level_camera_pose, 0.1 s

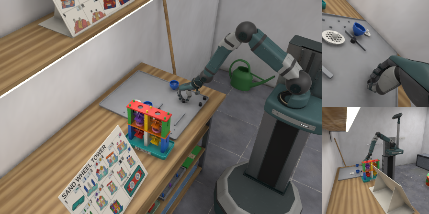R 178 1304 1558, 0 100 0, -86 0 50, 14, tips 15 31 125, 22 60 126, 4 60 126. Base. Camera 1332, 2 66 75, 100 -3 0
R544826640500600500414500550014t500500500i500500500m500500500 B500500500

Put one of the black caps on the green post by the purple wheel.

R544825639500600500414500550000t501512497i499495498m500497499
